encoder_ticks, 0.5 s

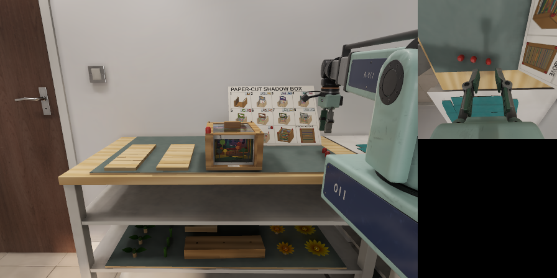R joints 104 94 87 87 0 -94 -102, -105 -611 915, 0 1 -100, -3 -100 -1, 32. Torso joints 612. Base. Camera 371 268 1108, -1 -97 -25, -100 1 -1
3235,3114,87,87,2050,978,882,32,612,0,0,2048

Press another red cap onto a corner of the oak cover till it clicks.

3242,3059,88,88,2047,1036,875,32,612,0,0,2048
